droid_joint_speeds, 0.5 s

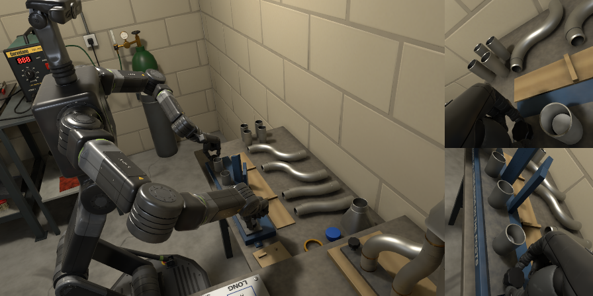R joints 64 66 -99 95 102 -27 -41, 417 -293 64, -1 0 -100, 58 82 -1, 11, tips 15 29 124, 15 68 125, 6 43 73, -10 40 65, -21 39 59. L joints 63 37 -103 111 21 -83 110, 417 144 64, 1 0 -100, -94 -34 -1, 11, tips 14 -29 123, 15 -66 128, 7 -44 67, -10 -40 59, -21 -39 54. Torso joints 368. Base. Camera 181 -1060 876, 19 82 -53, 94 -31 -13

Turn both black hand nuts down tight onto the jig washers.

[0.01, 0.01, -0.03, 0.03, -0.10, 0.06, 0.14, 1.00, 0.008, 0.036, -0.031, 0.012, -0.035, -0.035, 0.000, 0.000, -0.009, 0.000, -0.001, -0.008, 0.000, -0.001, -0.007, 0.01, 0.02, -0.02, 0.01, -0.02, 0.04, -0.03, 1.00, 0.001, 0.002, 0.001, 0.000, 0.000, 0.000, 0.000, -0.002, -0.007, -0.002, -0.003, -0.004, -0.001, -0.003, -0.004, 0.000, 0.000, 0.000, 0.000]
